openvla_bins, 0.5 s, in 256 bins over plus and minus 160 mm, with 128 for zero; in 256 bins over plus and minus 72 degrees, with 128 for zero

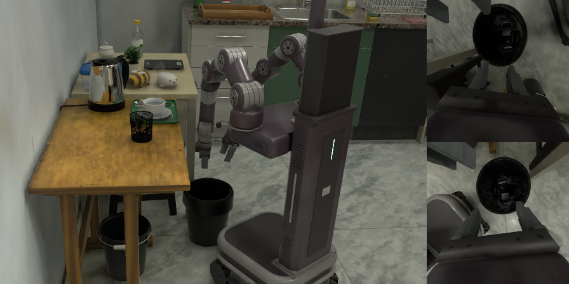R 57 64 2387, -37 88 30, -23 -40 88, 77. L -38 94 2315, -3 71 70, -7 70 -71, 40. Base. Camera 1512, 4 -91 -41

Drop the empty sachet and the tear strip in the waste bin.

done
